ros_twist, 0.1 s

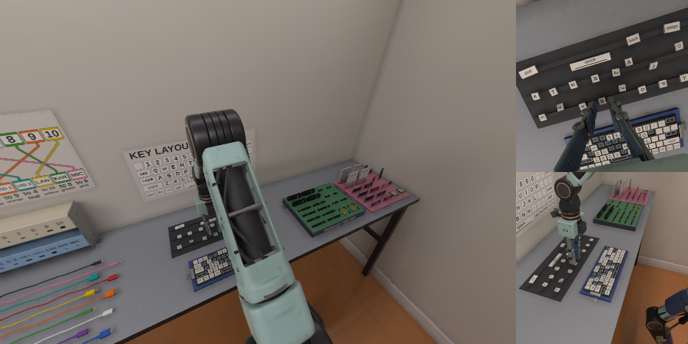R 556 -82 53, -1 -1 -100, -18 -98 1, 26. Camera -8 84 716, 68 -47 -56, -57 -82 0

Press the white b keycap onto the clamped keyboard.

twist: {linear: {x: 0.002, y: 0.002, z: -0.049}, angular: {x: 0.00, y: 0.00, z: 0.00}}
gripper: {position: 0.026}
